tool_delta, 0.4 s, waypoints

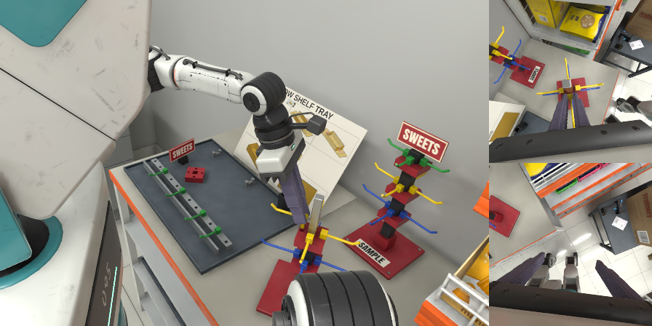R 72 487 143, 0 100 0, -1 0 -100, 128. L 133 507 544, 35 92 -15, -39 0 -92, 13. Base. Camera 763, 2 58 82, 100 -4 0

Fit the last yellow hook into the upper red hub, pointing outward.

R500500500500500499500 L496500509500500500487 B500500500
